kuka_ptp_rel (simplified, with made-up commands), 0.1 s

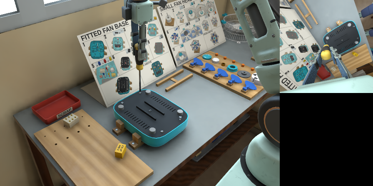R joints 13 35 -2 80 1 65 94, 580 -138 1024, 0 0 -100, -95 32 0, 31. Torso joints 371. Base. Camera -25 461 1469, 57 -57 -59, -71 -70 -1

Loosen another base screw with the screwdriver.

PTP_REL {A1 -1.85, A2 0.16, A3 -2.84, A4 -0.04, A5 1.77, A6 0.12, A7 11.16}
GRIP(21.8)
